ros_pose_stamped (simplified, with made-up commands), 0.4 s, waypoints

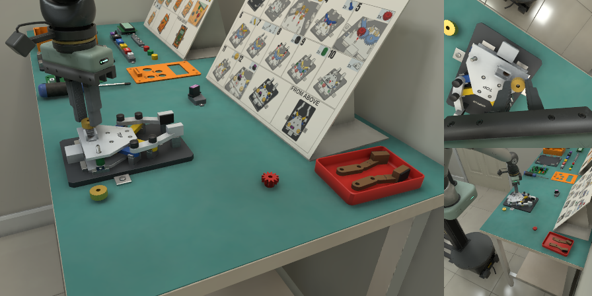R 463 227 61, 0 0 -100, -59 81 -1, 23. Camera 410 -401 363, 38 77 -52, 90 -43 3
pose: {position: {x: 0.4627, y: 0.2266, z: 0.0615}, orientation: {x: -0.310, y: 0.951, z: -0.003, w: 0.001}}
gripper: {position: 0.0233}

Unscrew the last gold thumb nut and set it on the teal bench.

pose: {position: {x: 0.4626, y: 0.2266, z: 0.0613}, orientation: {x: -0.309, y: 0.951, z: -0.003, w: 0.001}}
gripper: {position: 0.0383}
